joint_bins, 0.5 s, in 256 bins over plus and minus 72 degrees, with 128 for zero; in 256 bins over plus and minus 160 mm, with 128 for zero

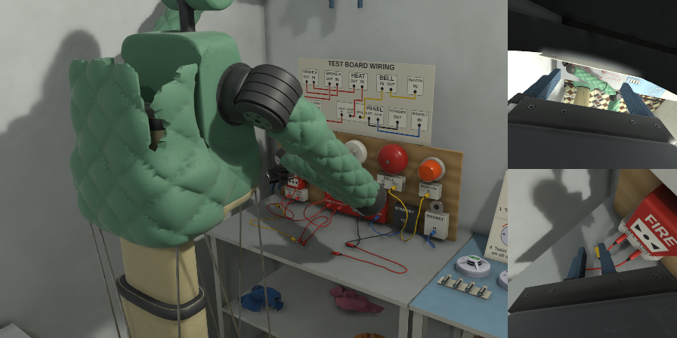R joints 45 9 -74 87 39 -58 9, 716 271 90, 26 50 -82, 89 -46 0, 24. L joints 126 18 -108 68 123 -97 47, 883 36 812, 0 0 -100, 0 -100 0, 110. Torso joints 922. Camera -861 -1030 921, 70 63 -34, 65 -76 -6

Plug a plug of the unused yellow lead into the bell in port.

127 127 128 125 129 130 126 55 128 128 128 128 128 128 128 255 127
